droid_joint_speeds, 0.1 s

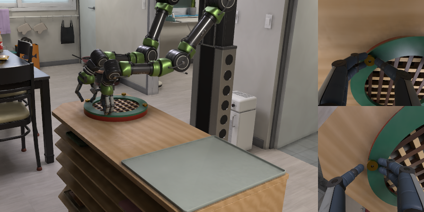R joints -10 20 80 -27 -70 -135, 645 -170 892, 0 1 -100, -85 53 0, 32, tips 0 -25 146, 12 24 147, -12 25 147. L joints -10 32 61 40 -89 96, 647 50 892, 0 0 -100, -8 -100 0, 15, tips 0 16 144, 12 -16 146, -12 -16 146. Torso joints 690. Base. Camera 1510 1632 1527, -57 -76 -32, -81 59 3

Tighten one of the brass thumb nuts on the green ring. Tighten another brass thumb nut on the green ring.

[0.00, 0.00, -0.01, 0.00, 0.00, 0.00, 0.75, 0.000, 0.000, 0.000, 0.000, 0.000, 0.000, 0.000, 0.000, 0.000, 0.00, 0.16, -0.27, 0.01, -0.31, -0.53, 1.00, 0.000, 0.000, 0.000, 0.000, 0.000, 0.000, 0.000, 0.000, 0.000, 0.000, 0.000, 0.000, 0.00]
